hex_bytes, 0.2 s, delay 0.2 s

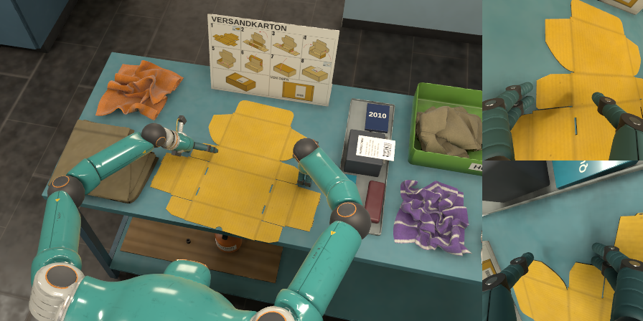R 148 1450 901, 13 92 37, -30 39 -87, 89, tips 0 -54 146, 12 52 147, -12 52 147. L -202 1447 975, 47 82 34, 86 -33 -39, 90, tips 0 54 145, 12 -53 147, -12 -53 147. Base. Camera 2287, -4 84 54, 100 5 0

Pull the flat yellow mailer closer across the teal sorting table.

7F281F7F380080080049C8008008008008008008008008007E380F7ED800800800489800800800800800800800800800800800800
